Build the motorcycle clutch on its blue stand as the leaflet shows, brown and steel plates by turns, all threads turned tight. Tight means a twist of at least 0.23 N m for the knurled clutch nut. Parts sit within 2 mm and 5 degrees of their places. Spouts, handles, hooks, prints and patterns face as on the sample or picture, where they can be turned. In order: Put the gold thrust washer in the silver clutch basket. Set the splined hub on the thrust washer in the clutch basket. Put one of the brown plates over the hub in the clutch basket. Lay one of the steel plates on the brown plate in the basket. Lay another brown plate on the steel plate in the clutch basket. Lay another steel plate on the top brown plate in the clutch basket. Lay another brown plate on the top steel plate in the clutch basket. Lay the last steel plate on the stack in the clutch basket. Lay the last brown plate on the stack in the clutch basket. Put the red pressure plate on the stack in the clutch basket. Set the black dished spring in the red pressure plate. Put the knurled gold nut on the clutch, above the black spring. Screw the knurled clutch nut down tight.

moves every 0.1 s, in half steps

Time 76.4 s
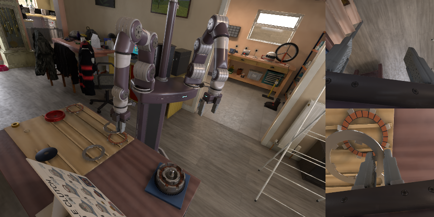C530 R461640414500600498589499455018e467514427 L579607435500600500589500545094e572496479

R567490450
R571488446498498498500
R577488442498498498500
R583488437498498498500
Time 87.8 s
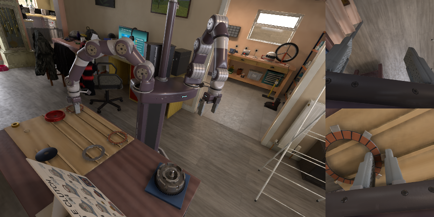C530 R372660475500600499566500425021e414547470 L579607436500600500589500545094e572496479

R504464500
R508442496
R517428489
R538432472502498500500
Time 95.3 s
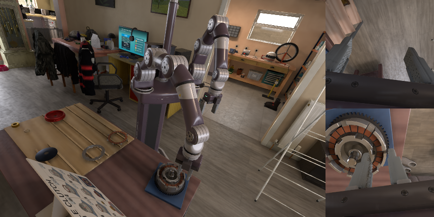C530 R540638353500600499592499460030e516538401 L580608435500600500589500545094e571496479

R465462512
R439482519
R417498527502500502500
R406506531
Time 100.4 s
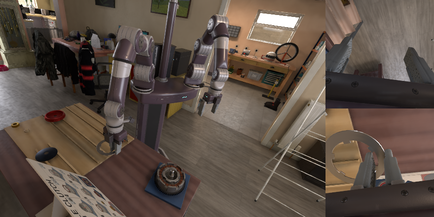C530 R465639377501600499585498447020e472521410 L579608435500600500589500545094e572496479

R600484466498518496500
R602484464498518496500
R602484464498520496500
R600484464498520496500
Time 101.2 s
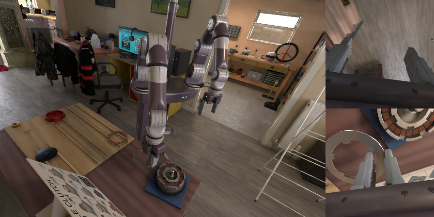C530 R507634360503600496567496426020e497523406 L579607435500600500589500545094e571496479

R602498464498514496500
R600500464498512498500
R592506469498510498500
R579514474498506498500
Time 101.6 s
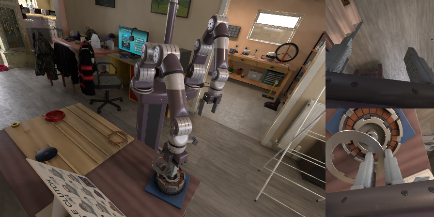C530 R528634352503600495560494420020e508531403 L580608435500600500589500545094e571496479

R549528483
R524540493500502498500
R508536500
R502524502
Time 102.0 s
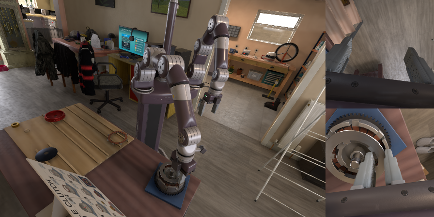C530 R535642349504600495558494419020e512539400 L580608435500600500589500545094e571496479

hold
R500502502
R500498502
hold
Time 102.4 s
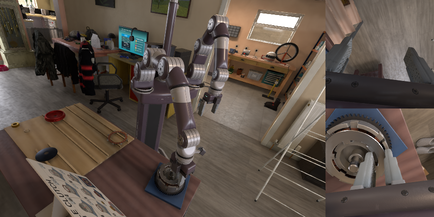C530 R535643349504600495558494419020e512540399 L580608435500600500589500545094e571496479

hold
R498500502
R498504502
R500506502
R500506504
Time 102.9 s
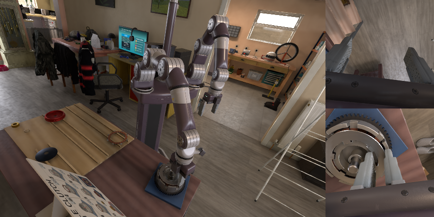C530 R535645349504600495558494419020e512541399 L579608435500600500589500545094e571496479

hold
hold
hold
R500498502498500500510
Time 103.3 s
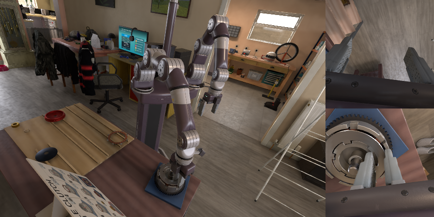C530 R535645349504600495558494419020e513541399 L579608435500600500589500545094e571496479

R500498500498500500508
hold
R498498502
hold
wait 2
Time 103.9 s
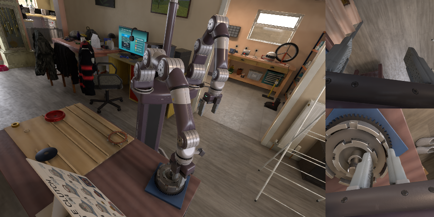C530 R535645349504600494558493419028e513541399 L579608435500600500589500545094e571496479

R500482502
R498464502500500500503
R494452506
R487450513
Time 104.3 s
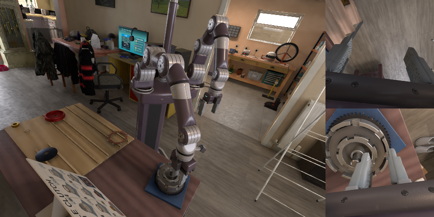C530 R535639350504600494558493419031e512536401 L580608435500600500589500545094e571496479

R468466528
R446486545502500502500
R429500558502502502500
R420508567502502502500
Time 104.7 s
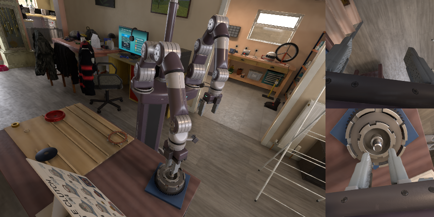C530 R524635358503600495558494419031e506527406 L580608435500600500589500545094e571496479

R416512569504502502500
R416514569504504502500
R416514569
R416514569502502502500
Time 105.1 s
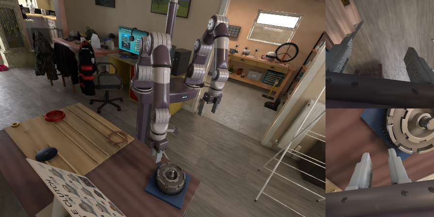C530 R507638373503600496556495417031e497521410 L579608435500600500589500545094e572496479

R416514569504504502500
R416514569
R416514569502502502500
R416514569502504502500
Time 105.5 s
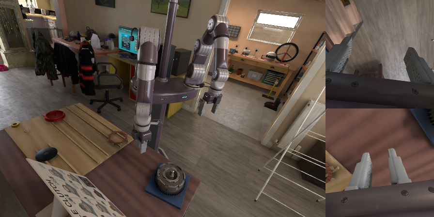C530 R489641388503600498555497416031e486519414 L579608435500600500589500545094e572496479

R416514569
R418514569502502502500
R422516567502502502500
R425520562
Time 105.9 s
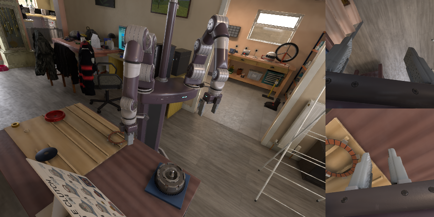C530 R472645402503600499553497415031e474520419 L579607435500600500589500545094e572496479

R435526556500502502500
R448532545
R472532528
R489526511
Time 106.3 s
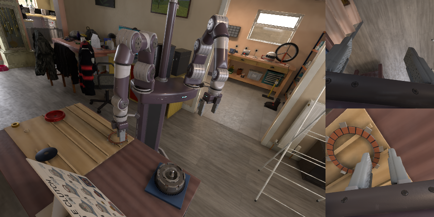C530 R461651411503600499552497415031e466526426 L579607435500600500589500545094e572496479

R498516504
hold
hold
hold
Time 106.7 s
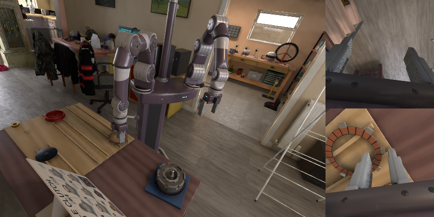C530 R461653411502600499552498415031e466527425 L579607435500600500589500545094e572496479

R500508502
R500518502
R500524502
R500522502
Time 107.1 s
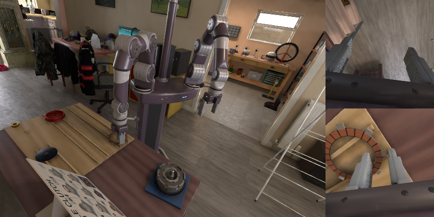C530 R461657412502600499552498415031e465531424 L579607435500600500589500545094e572496479

R500518502
R500512500
hold
hold
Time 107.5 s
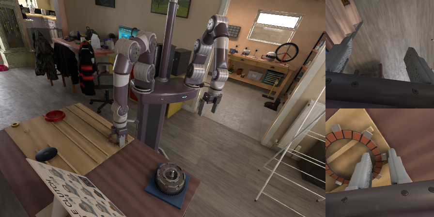C530 R461660411502600499552498415031e465534424 L579607435500600500589500545094e572496479

R500498502500502500469
hold
hold
hold
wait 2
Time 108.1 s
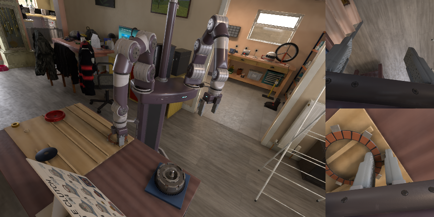C530 R461660411502600499552498414021e465534424 L579607435500600500589500545094e572496479

R500484502
R502466500
R506444498
R514430491
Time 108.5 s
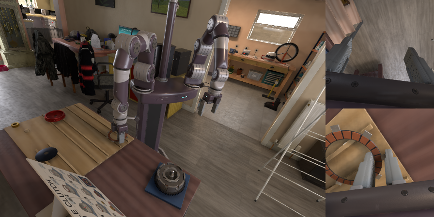C530 R461653411502600499552498414021e466527424 L579607435500600500589500545094e572496479

R533434474500502500500
R552446457502504500500
R565462444502504500500e548468469
R573474438500504498500
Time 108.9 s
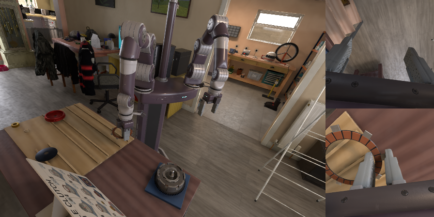C530 R470641402501600499550499413021e474516418 L579607435500600500589500545094e572496479

R578480435500506498500
R580484433500506498500
R580486431498506498500
R580486431498506498500
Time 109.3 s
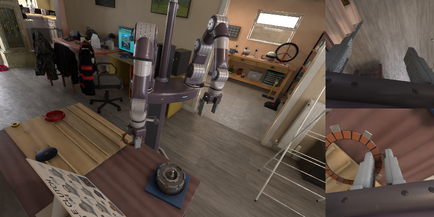C530 R487638388501600499546499411021e485516414 L579608435500600500589500545094e572496479

R580486433500506498500
R580488433500506498500
R580490431498506498500
R580490431498506498500
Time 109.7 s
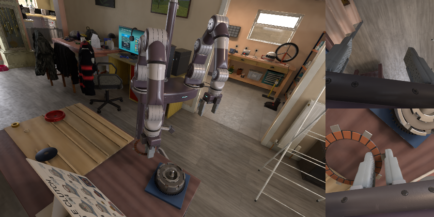C530 R504636372501600499542499409021e495519409 L579608435500600500589500545094e572496479

R580494433498506498500
R580496433498506498500
R580498431
R578502433500504500500
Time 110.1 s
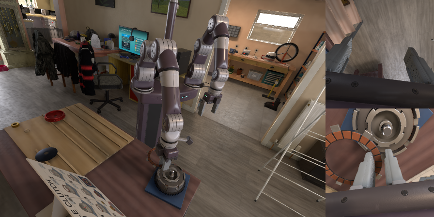C530 R520635357502600499538498408021e504527403 L579608435500600500589500545094e572496479

R571510440
R559516451498502498500
R536528470
R517536487
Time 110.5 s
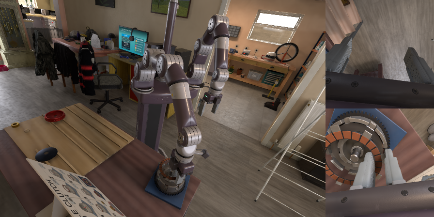C530 R533639346501600499536499407021e511538398 L580608435500600500589500545094e571496479

R506532496
R502522500
R500510502
hold
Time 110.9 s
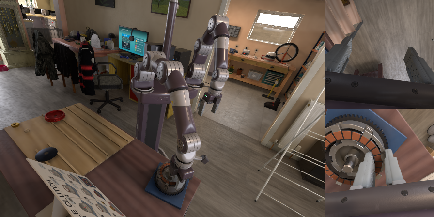C530 R534644346502600498536498407021e512543396 L579608435500600500589500545094e572496479

hold
R498500504
R498502504
R498504502
R500504502
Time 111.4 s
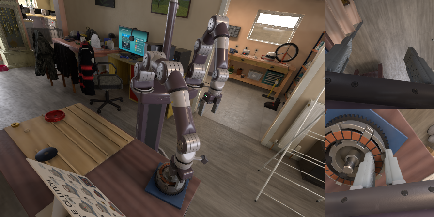C530 R533645346502600499536498407021e512543396 L579608435500600500589500545094e572496479

hold
hold
hold
R498498502500500500510
R498498502500500500509
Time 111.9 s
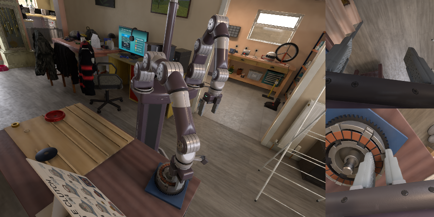C530 R533645346502600498536498407023e512544396 L580608435500600500589500545094e572496479

hold
R500498502
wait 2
R500482502
R498464502500500500490
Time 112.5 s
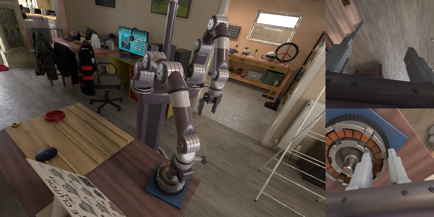C530 R533644346502600498536498407030e512543396 L580608435500600500589500545094e572496479

R492450506
R483446511
R457460524
R434482540
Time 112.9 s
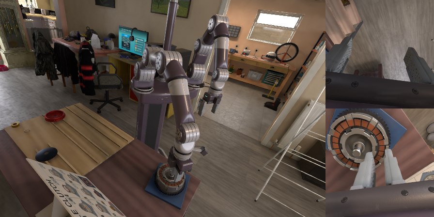C530 R529635348502600498536498407020e508533400 L580608435500600500589500545094e572496479

R417496549502496502500
R409502551502492502500
R407504553500492500500
R407504555500492500500
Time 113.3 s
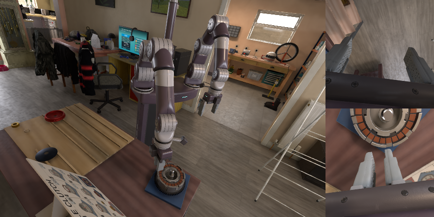C530 R510635359502600498540498409020e498524404 L579608435500600500589500545094e572496479

R405504555502492502500
R405504555502492502500
R405506553500490502500
R405506553500490502500
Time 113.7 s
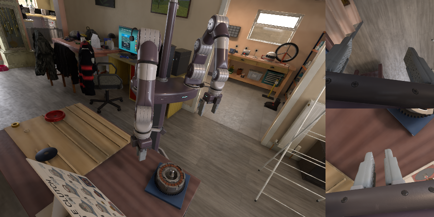C530 R490636371502600499546498411020e487519408 L579608435500600500589500545094e572496479

R405504555500490502500
R405504555502490502500
R407504555502490502500
R407506553500488502500
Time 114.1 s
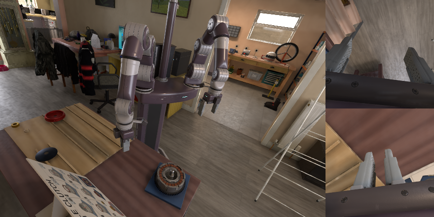C530 R470637383503600499553498415020e474517413 L579608435500600500589500545094e572496479

R405506553500488502500
R405504553500490502500
R409504555500490502500
R409506555500488502500
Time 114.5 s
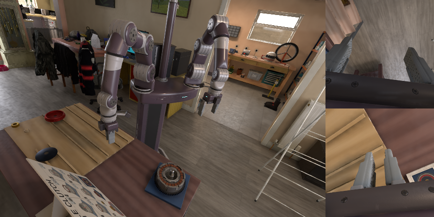C530 R450638394503600499560497420020e461517418 L579607435500600500589500545094e572496479

R409504553500488504500
R409504551500490504500
R407504551500490502500
R407506553500488502500
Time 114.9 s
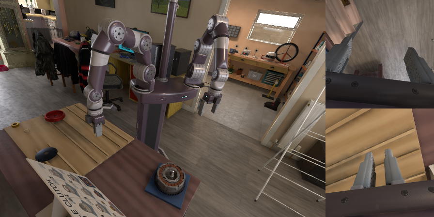C530 R431640405503600498566497425020e448518426 L579607435500600500589500545094e572496479

R405506555502488502500
R405504555502490504500
R405504555500490504500
R407506555500490504500
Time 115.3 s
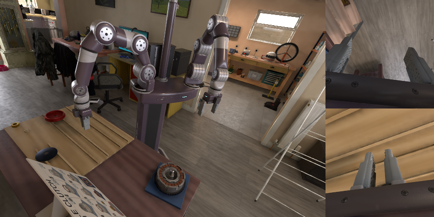C530 R410641417502600498572497431020e436521434 L579607435500600500589500545094e572496479

R405506555502490504500
R405504553504490504500
R405504553502490504500
R405506555502492502500
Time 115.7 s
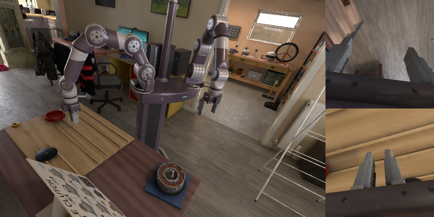C530 R390642429501600499577499436020e426527442 L579607435500600500589500545094e572496479

R405506555502492502500
R405506553502492502500
R407508553500492504500
R409510553500494504500
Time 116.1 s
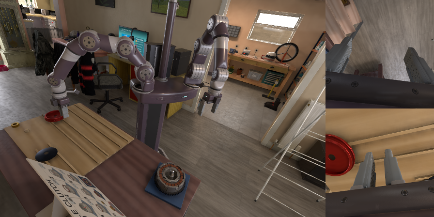C530 R370644440501600499581499441020e416535449 L579607435500600500589500545094e572496479

R421516547
R438524536502498502500
R463528520
R486526509500500502500
